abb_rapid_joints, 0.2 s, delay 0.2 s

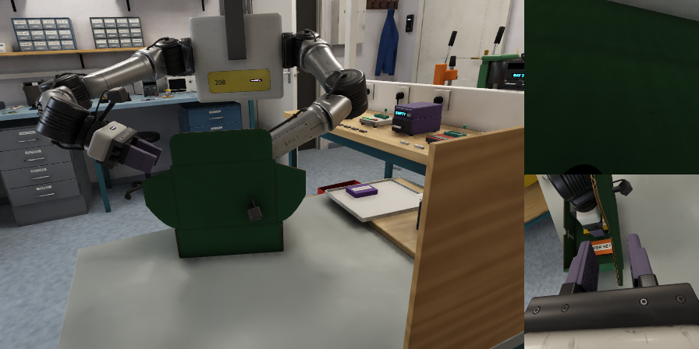R joints 72 41 -77 75 134 -63 -75, 612 -160 242, -4 86 -50, 100 4 -2, 36. L joints 73 13 -105 76 78 -68 69, 537 22 24, 0 0 -100, 4 -100 0, 67. Torso joints 339. Camera 1248 67 429, -94 -1 -34, 1 100 -5
T_ROB_R: MoveAbsJ [71.8,41.3,-76.5,75.1,133.7,-63.4,-74.8], vmax, fine, tool0;
T_ROB_R: g_MoveTo 35.9;
T_ROB_L: MoveAbsJ [73.4,12.8,-105.0,75.8,78.1,-68.3,69.4], vmax, fine, tool0;
T_ROB_L: g_MoveTo 66.7;
Set_torso [338.6];

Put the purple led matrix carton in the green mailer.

T_ROB_R: MoveAbsJ [71.8,41.3,-76.5,75.2,133.7,-63.3,-74.7], vmax, fine, tool0;
T_ROB_L: MoveAbsJ [79.4,18.6,-102.3,87.7,80.3,-74.0,73.6], vmax, fine, tool0;
